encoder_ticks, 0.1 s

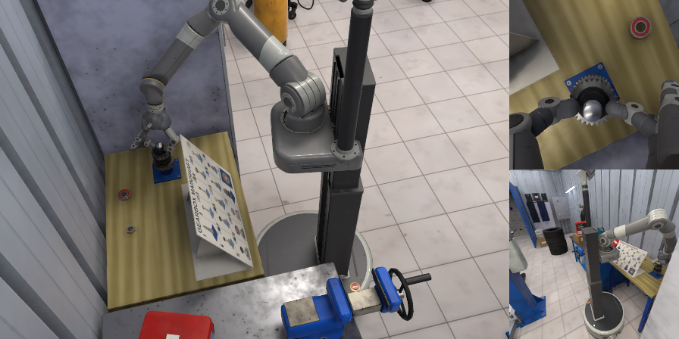R joints 53 60 44 98 -47 45 10, 612 -134 140, 9 26 -96, 94 -33 0, 34, tips 0 -32 158, 30 104 173, 0 26 161, -30 95 176. Torso joints 922. Base. Camera 199 1192 1513, 2 -65 -76, -100 3 -6
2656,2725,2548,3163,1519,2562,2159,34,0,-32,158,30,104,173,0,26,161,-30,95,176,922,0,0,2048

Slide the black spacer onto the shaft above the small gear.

2660,2716,2553,3166,1523,2570,2155,38,0,-35,158,30,104,173,0,29,161,-30,95,176,922,0,0,2048
